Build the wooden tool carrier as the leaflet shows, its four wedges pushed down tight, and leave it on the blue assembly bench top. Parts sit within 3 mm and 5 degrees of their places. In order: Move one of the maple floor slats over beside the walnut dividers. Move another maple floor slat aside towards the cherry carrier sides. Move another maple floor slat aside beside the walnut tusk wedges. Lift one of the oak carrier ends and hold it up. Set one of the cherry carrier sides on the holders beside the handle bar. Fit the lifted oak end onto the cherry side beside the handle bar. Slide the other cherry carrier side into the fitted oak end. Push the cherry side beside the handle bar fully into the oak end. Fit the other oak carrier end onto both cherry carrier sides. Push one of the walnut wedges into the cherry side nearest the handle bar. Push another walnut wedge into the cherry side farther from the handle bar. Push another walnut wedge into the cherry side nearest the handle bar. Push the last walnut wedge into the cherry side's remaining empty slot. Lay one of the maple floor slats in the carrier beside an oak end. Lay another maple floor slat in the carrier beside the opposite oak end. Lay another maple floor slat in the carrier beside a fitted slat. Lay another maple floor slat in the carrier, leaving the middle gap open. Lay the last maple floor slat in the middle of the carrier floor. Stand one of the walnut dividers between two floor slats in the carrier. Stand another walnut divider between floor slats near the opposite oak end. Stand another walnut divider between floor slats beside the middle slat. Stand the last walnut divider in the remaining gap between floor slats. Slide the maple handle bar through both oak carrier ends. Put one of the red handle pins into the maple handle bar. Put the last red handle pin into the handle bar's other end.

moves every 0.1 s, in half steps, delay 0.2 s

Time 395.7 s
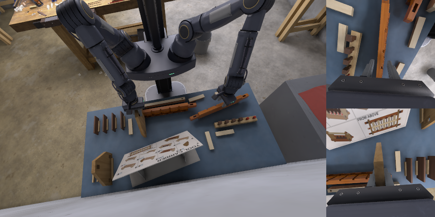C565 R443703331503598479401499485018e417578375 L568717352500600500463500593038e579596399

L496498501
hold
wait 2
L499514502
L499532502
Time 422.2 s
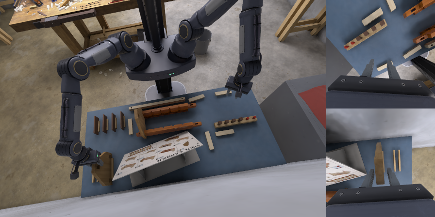C565 R395701262504598479401500485038e398614348 L576694352500600500411500545038e570583410

hold
R499498502
hold
R500498502500500500462
hold
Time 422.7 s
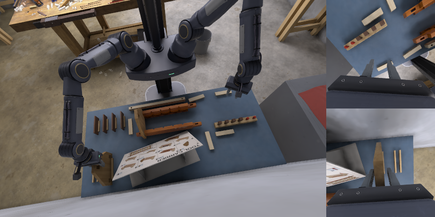C565 R395703261503598479401500485038e398617347 L576694352500600500410500545038e570583410

hold
hold
hold
hold
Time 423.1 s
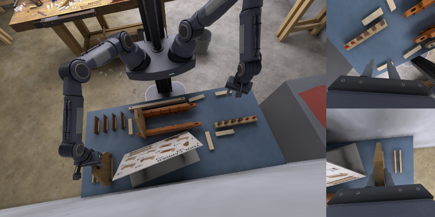C565 R395703261503598479401500485018e398617347 L576694352500600500410500545038e570583410

R499494502
R499478502
R501454506
R509424527
R517406551
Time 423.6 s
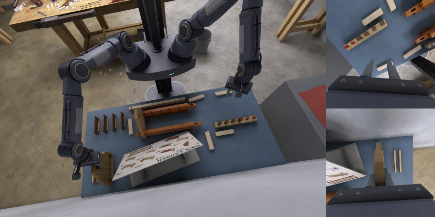C565 R395699261503598479401500485018e398614348 L576694351500600500410500545038e570583410

R524394570
R530398579
R537402584
R546404585
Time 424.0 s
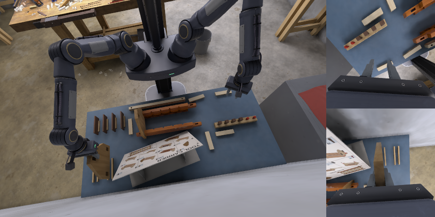C565 R399683272503598479401500485018e398600356 L576694352500600500410500545038e570583410

R555412587
R561420588
R571430588
R579438588
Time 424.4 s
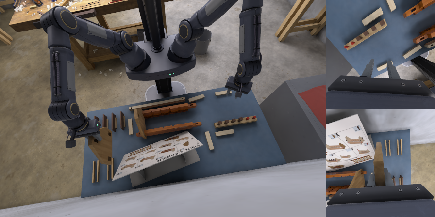C565 R409665289503598479401500485018e400583373 L576694352500600500410500545038e570583410

R585446586
R589450585
R593450586
R589452583
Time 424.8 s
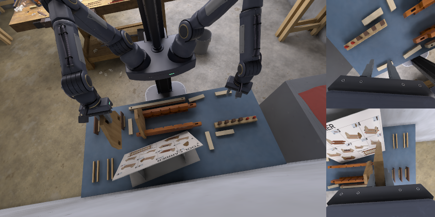C565 R428651309503598479401500485018e402572393 L576694352500600500410500545038e570583410

R586454580
R585460576
R569496561
R550538545
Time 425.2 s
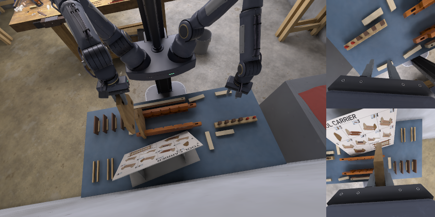C565 R446643325503598479401500485018e402570402 L577694352500600500410500545038e570583410

R527584526
R511606512
R501610506
R499590504 L499498502
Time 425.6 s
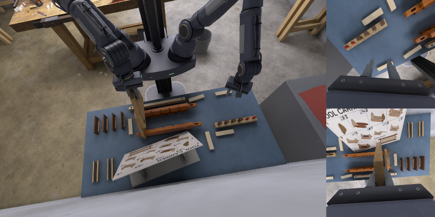C565 R453654331503598479401500485018e403569401 L577694352500600500411500545038e570583410

R499562502
R499538502
R499516502
hold
